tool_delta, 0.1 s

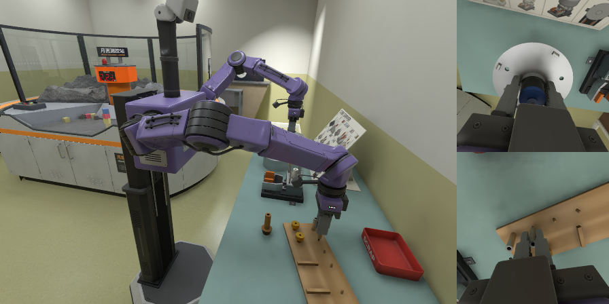R 279 448 497, 0 100 0, -24 0 -97, 12. L 311 327 1018, 0 100 0, -24 0 -97, 43. Base. Camera 507, 1 40 92, 100 -2 0

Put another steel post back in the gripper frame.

R499499454500500500488 L499500498500500500490 B500500500
